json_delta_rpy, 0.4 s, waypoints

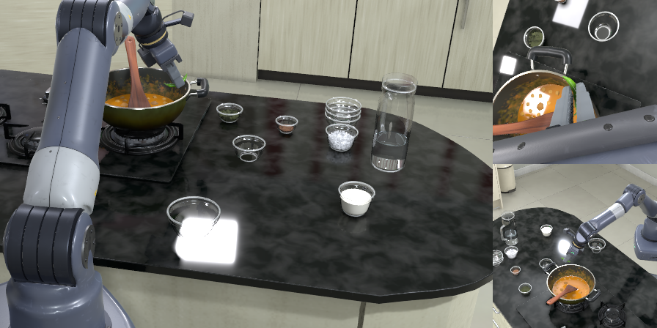R 559 466 181, 46 1 -89, -14 -99 -8, 8. Camera -256 -894 861, 52 70 -49, 81 -58 4

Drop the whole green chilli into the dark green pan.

{"arm": {"position": {"x": -55.6, "y": 49.6, "z": -23.7}, "rotation": {"roll": -4.2, "pitch": -7.9, "yaw": 14.1}}}
